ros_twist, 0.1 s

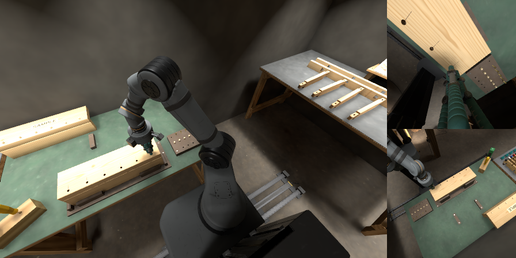R 470 138 171, -1 0 -100, 100 0 -1, 7. Base. Camera 6 132 866, 55 -30 -78, -48 -88 0

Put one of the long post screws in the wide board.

twist: {linear: {x: 0.000, y: 0.000, z: -0.030}, angular: {x: 0.00, y: 0.00, z: 0.00}}
gripper: {position: 0.000}
cmd_vel: {linear: {x: 0.000, y: 0.000}, angular: {z: 0.00}}
